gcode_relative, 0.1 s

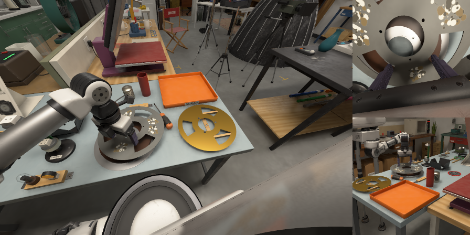R 531 77 61, -1 1 -100, -63 -78 0, 92. Base. Camera 242 -28 454, 61 -23 -76, -36 -93 0

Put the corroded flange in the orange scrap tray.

G91 G1 X5.2 Y-23.2 Z0.7 A0.0 B0.0 C0.0 S82.5
